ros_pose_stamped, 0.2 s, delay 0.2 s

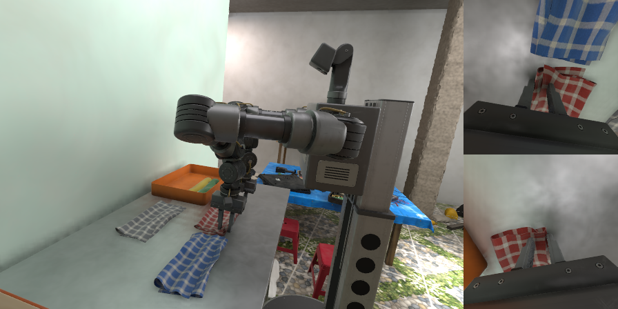R 362 -24 15, 5 0 -100, -100 7 -5, 26. L 377 176 14, 5 0 -100, 100 -7 5, 26. Base. Camera 219 959 452, 19 -96 -21, -97 -21 8
right_pose: {position: {x: 0.3623, y: -0.0238, z: 0.0147}, orientation: {x: -0.682, y: 0.731, z: -0.018, w: 0.017}}
right_gripper: {position: 0.0261}
left_pose: {position: {x: 0.3770, y: 0.1761, z: 0.0142}, orientation: {x: 0.732, y: 0.680, z: 0.017, w: 0.019}}
left_gripper: {position: 0.0258}
base: {forward: 0.0000, left: 0.0000, turn_left: 0.000}

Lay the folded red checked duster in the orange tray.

right_pose: {position: {x: 0.3683, y: -0.0241, z: 0.0115}, orientation: {x: -0.681, y: 0.731, z: -0.022, w: 0.022}}
right_gripper: {position: 0.0170}
left_pose: {position: {x: 0.3828, y: 0.1759, z: 0.0122}, orientation: {x: 0.732, y: 0.680, z: 0.020, w: 0.022}}
left_gripper: {position: 0.0180}
